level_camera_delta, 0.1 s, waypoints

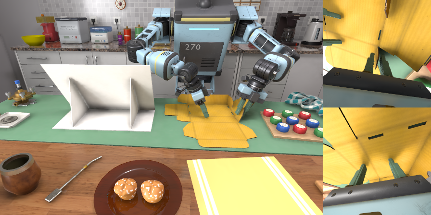R 205 421 811, 44 90 -3, 6 1 100, 64. L 354 404 766, -30 95 1, 95 30 -5, 17. Base. Camera 442, 0 44 90, 100 0 0

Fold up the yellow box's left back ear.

R501513497499500500500 L494496499500499500540 B500500500
